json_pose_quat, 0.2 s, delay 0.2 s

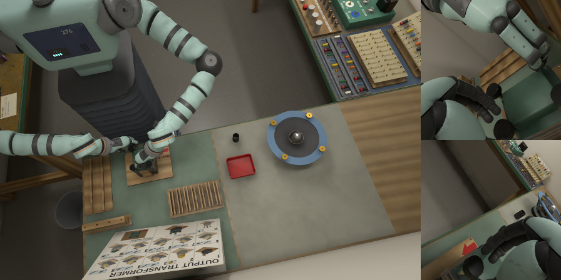R 357 85 151, 0 0 -100, -25 97 0, 30, tips 13 18 104, 20 61 105, 5 61 106. L 428 155 149, -1 0 -100, -25 97 1, 30, tips 13 -18 104, 20 -61 105, 5 -61 105. Base. Camera 780 392 1097, -38 1 -93, 20 98 -7
{"right": {"position": [0.357, 0.085, 0.151], "rotation": [0.001, -0.127, 0.992, 0.000], "gripper": 0.030, "thumb": [0.013, 0.018, 0.104], "index": [0.020, 0.061, 0.105], "middle": [0.005, 0.061, 0.106]}, "left": {"position": [0.428, 0.155, 0.149], "rotation": [0.004, 0.128, -0.992, -0.002], "gripper": 0.030, "thumb": [0.013, -0.018, 0.104], "index": [0.020, -0.061, 0.105], "middle": [0.005, -0.061, 0.105]}, "base": [0.000, 0.000, 0.000]}

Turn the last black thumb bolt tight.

{"right": {"position": [0.351, 0.088, 0.137], "rotation": [-0.002, -0.192, 0.981, 0.000], "middle": [0.005, 0.060, 0.106]}, "left": {"position": [0.432, 0.152, 0.136], "rotation": [0.001, 0.191, -0.982, -0.001], "thumb": [0.013, -0.018, 0.105], "index": [0.020, -0.060, 0.105]}}
